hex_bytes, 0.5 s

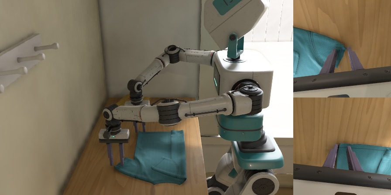R -69 860 1518, 6 100 0, 99 -6 -9, 31. L -172 859 1221, 0 100 0, -100 0 8, 37. Base. Camera 887, -2 40 92, 100 4 0

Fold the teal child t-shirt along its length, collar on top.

8057ED87D7D87FC7FEC237F6810880800800800B5D800800800
